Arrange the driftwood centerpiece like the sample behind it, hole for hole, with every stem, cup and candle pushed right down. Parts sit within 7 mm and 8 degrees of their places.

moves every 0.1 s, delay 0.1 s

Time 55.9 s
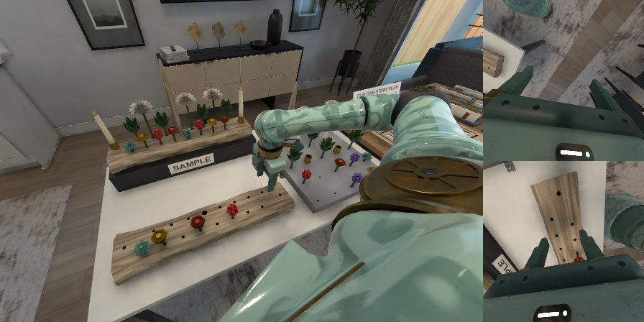C544 R522620347502600500541500409060e592548336 L376577208500600501428500431110e397539141 E457544

B485456499
B484455498
B485455498
B485456498
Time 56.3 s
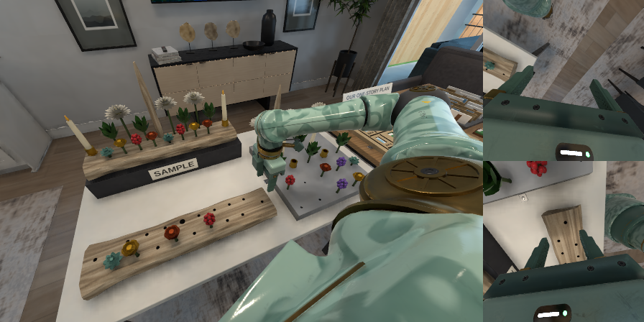C544 R522620347502600500541500409060e592548336 L376577208500600501428500431110e397539141 E457544

B487460499
B488464498
B490470499
B492477499
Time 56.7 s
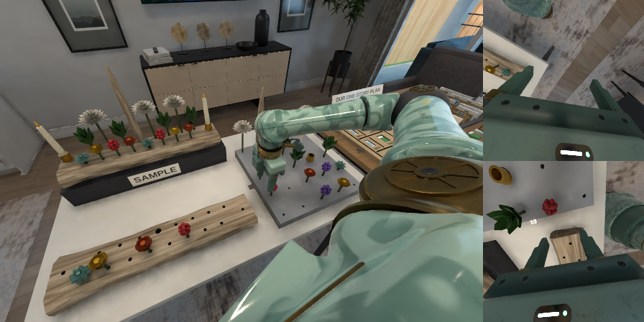C544 R522620347502600500541500409060e591548335 L376576208500600500428500431110e396539140 E457544

B495485499
B497493499
hold
hold
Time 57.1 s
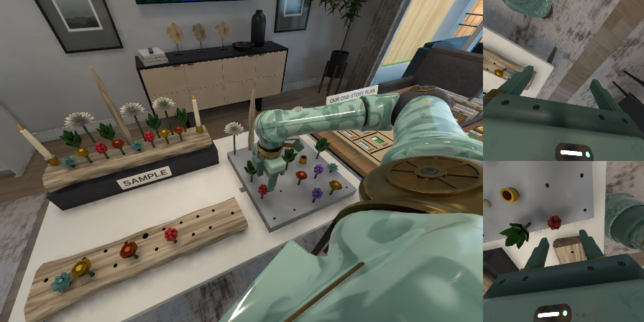C544 R522620347501600500541500409060e589548334 L376576208500600500428500431110e395539140 E457544

hold
hold
R507502503
R514503507
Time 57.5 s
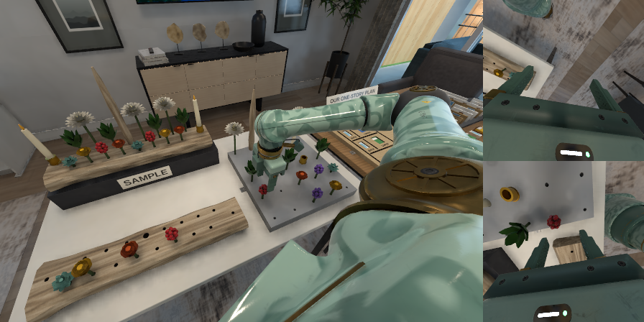C544 R523620348502600500541500409060e590548334 L376576208500600500428500431110e395539140 E457544

R527504513
R538505519
R546506523
R548507525500500500506
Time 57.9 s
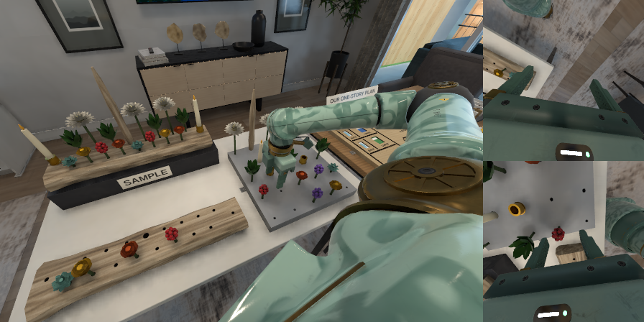C544 R537622355502600500541499409060e598543329 L376577208500600501428500431110e395539140 E457544

R549507525
R549507525
R550506525
R550506525
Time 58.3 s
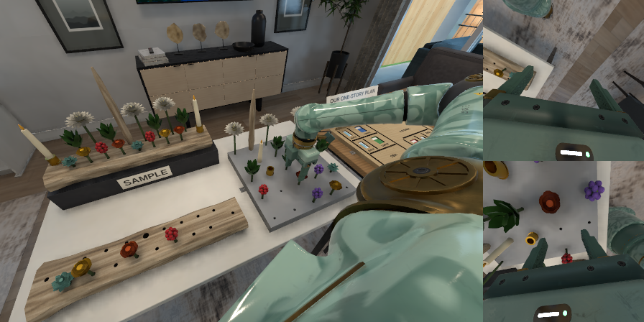C544 R555624364502600499541499409066e604537323 L376577208500600501428500431110e395539140 E457544

R550507525
R549507525
R549507525e503502497
R549506525e501504499
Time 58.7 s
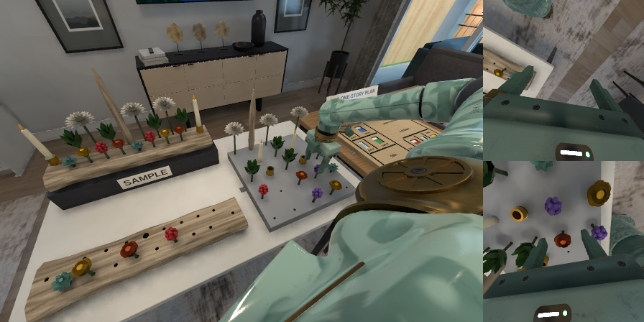C544 R578627375502600499541498409066e605536321 L376577208500600501428500431110e395539140 E457544

R549506525e498505503
R549508524e496508506
R543514522
R535521518
